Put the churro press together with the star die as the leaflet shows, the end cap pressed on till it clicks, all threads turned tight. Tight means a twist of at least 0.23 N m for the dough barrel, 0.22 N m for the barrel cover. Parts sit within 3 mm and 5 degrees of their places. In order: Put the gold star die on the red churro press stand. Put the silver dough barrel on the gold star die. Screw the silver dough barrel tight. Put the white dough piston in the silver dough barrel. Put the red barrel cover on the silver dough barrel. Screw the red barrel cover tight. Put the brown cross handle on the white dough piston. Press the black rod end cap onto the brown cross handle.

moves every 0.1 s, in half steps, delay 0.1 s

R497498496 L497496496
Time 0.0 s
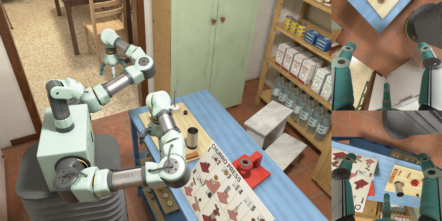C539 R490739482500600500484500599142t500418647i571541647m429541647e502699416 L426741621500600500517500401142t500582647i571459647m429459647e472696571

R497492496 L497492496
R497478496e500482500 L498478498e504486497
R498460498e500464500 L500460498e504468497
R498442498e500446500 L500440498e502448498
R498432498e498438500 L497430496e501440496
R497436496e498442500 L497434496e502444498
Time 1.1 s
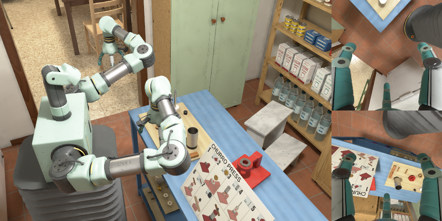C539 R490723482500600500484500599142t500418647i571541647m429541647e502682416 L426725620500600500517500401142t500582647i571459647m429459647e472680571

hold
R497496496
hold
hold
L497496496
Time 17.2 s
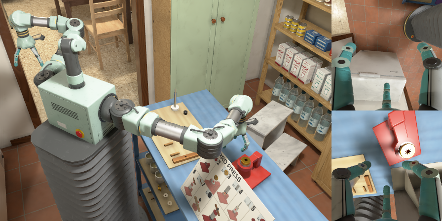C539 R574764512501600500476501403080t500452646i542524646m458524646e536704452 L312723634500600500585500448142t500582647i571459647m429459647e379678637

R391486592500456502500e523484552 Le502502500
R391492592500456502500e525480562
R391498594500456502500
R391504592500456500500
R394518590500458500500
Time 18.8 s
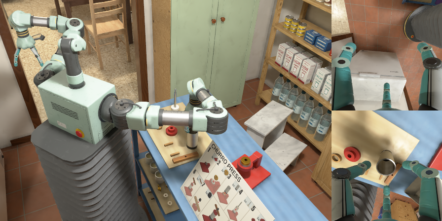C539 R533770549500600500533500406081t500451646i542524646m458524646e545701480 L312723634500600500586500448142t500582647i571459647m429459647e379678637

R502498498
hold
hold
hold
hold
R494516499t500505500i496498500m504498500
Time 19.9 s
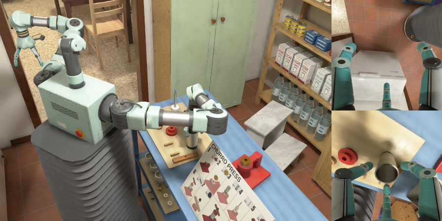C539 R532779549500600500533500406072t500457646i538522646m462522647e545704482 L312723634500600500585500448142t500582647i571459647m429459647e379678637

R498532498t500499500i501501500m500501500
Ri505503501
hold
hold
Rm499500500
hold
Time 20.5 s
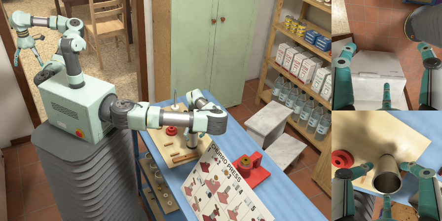C539 R532786549500600500533500406069t500457646i537521646m464521646e545706483 L312723634500600500585500448142t500582647i571459647m429459647e379678637

Rt500508500i493496500m507495500
Rt500503500i497498500m503498500
Rt500512498i485491497m515491497
Rt500504500i496498500m504498500
Rt500504501i500500501m499500501
Rt500504500i493497499m507496499
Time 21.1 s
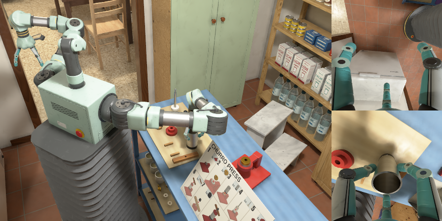C539 R532786549500600500533500406054t500465646i531517646m469517646e545706483 L312723634500600500585500448142t500582647i571459647m429459647e379678637

Rt500514495i479488492m521488492
Rt500523491i468482484m532482484
R500488498t500520492i472484486m528485486
R500468498t500517494i476487489m525487489
R508444490500496500500t500515494i477488490m523488490
R525420474500486500500t500514495i478489491m522489491
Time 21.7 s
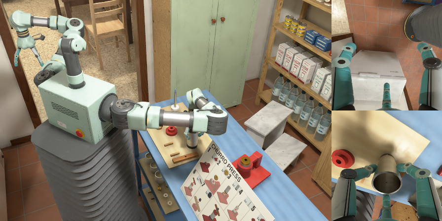C539 R532785549500600500533500406051t500467646i530516646m470516646e545706483 L312723634500600500585500448142t500582647i571459647m429459647e379678637

R548408455500476500500i479489492m521489492
R568406437500468500500
R582414424500462500500m522490491
R589424418500460500500
R593432415500458500500
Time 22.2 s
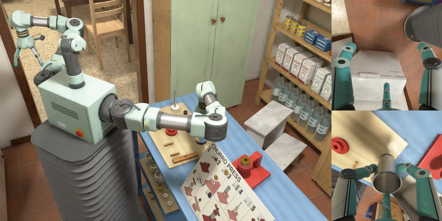C539 R544767538500600500551500414051t500467646i530516646m470517646e542701470 L312723634500600500585500448142t500582647i571459647m429459647e379678637

R596438412500456498500
R598444412500456498500
R600450410500456498500
R599456408500458500500
R601462407500458498500t500514496i478490492
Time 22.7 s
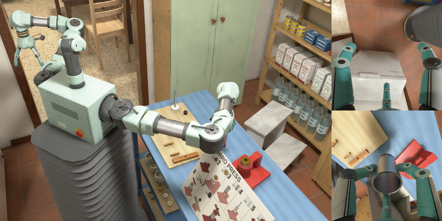C539 R565756520500600501574501433051t500467646i530516646m471517646e537702456 L312723634500600500585500448142t500582647i571459647m429459647e379678637

R601472407498458498500
R601484407498460498500
R589496418498466498500
R572506434500478498500t500513496i479491492m521490492
R546508456
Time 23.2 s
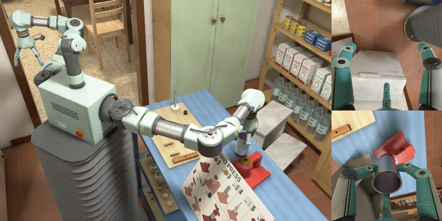C539 R586753502499600500590501456051t500467646i530517646m470517646e536703453 L312723634500600500585500448142t500582647i571459647m429459647e379678637

R524504477t500512496i480491493m520491493
hold
hold
Ri480492492
hold
hold
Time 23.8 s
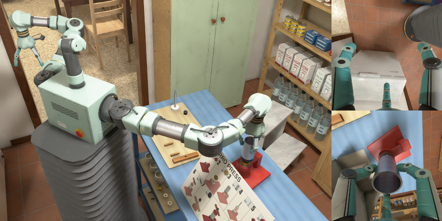C539 R591754498500600500591500458051t500467646i530517646m470517646e536703453 L312723634500600500585500448142t500582647i571459647m429459647e379678637

hold
R496494499
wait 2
R494502499
R492510500
R492520500
R494524499
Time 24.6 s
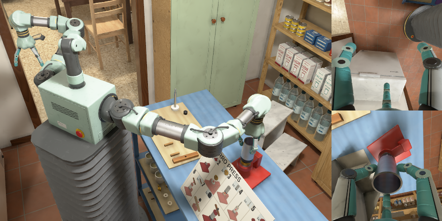C539 R590756498500600500591500458051t500467646i529517646m470517646e536703453 L312723634500600500585500448142t500582647i571459647m429459647e379678637

R496526499
R496522499m521492492
R496518499
R496512499
R498508498
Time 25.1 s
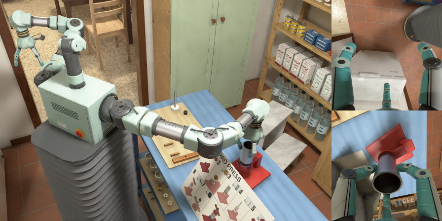C539 R590761498500600500591500458051t500467646i530517646m470517646e536704452 L312723634500600500585500448142t500582647i571459647m429459647e379678637

R498504498500504500500
R496500501500522500500i479491492m521491492
R496498499500546500500
R498498498500582500500
R498498498500610500500
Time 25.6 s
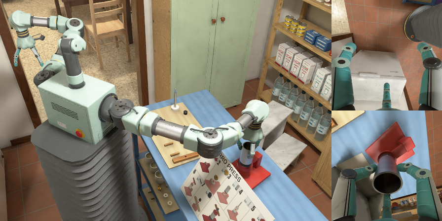C539 R590763498500600500583500445051t500467646i530517646m471518646e536704452 L312723634500600500585500448142t500582647i571459647m429459647e379678637

R498496498500630500500
R496496499500638500500t500513496i477492492m521490492
R496496499500640500500
R496496499500640500500
R496496499500640500500
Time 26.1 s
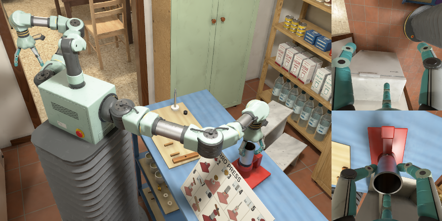C539 R590763498500600500516500401051t500467646i530517646m471518646e536704452 L312723634500600500585500448142t500582647i571459647m429459647e379678637

R496496499500640500500
R496496499500640500500
R496496499500640500500
R494496499500640500500
R494496499500640500500
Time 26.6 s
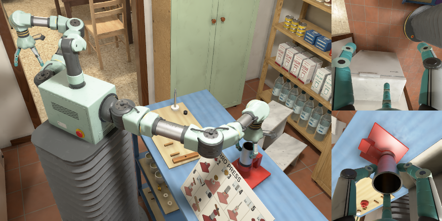C539 R590763498500600500419500441051t500467646i530517646m471518646e536704452 L312723634500600500585500448142t500582647i571459647m429459647e379678637

R494496499502640500500
R494496499502640500500
R494496499502640502500t500512496i477493492m521491492
R494496499500640502500
R494496501500640502500
